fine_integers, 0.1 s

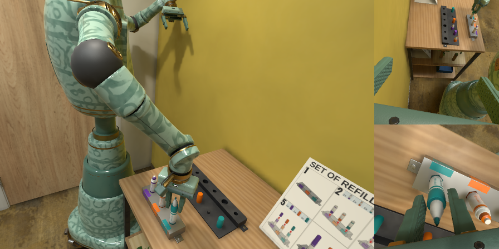R 253 -541 105, -1 0 -100, -85 53 1, 30. L 361 243 564, 16 -75 -64, -98 -18 -3, 110. Base. Camera 121 -985 636, 26 85 -46, 97 -23 12
25282,-54139,10515,15149,-27470,-60,2952,36141,24287,56400,18793,-15826,9046,11000,0,0,0

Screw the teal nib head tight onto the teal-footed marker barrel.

25318,-54153,10567,21451,-22874,-40,2952,36155,24302,56392,18793,-15825,9047,11000,-4,0,0
